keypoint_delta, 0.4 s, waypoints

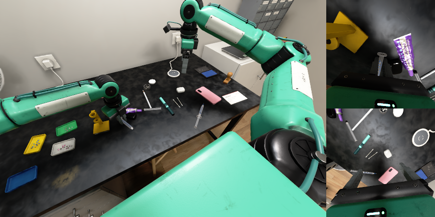R 102 296 556, -1 100 0, 11 0 99, 110. L -200 491 356, 5 100 -3, 62 0 79, 13. Base. Camera 505, 0 75 67, 100 0 0

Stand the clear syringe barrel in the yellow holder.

L500497500497499497503499504 B500500500
